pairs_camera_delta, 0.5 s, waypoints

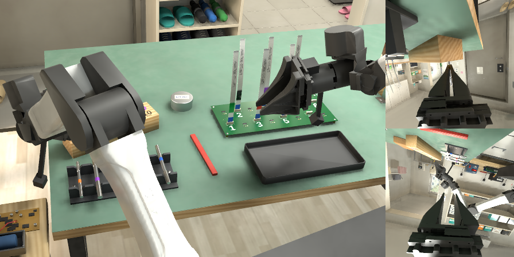R 148 -44 994, -97 23 -4, 20 70 -69, 25. L -276 -2 1072, 16 -23 96, -98 -15 12, 4. Camera 721, 5 -80 -60

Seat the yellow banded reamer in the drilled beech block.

R: position x=+0 y=+0 z=+0 rotation rx=+0.0 ry=+0.1 rz=+0.1 | L: position x=+0 y=+5 z=+4 rotation rx=+0.2 ry=-0.3 rz=+0.2 grip=-1
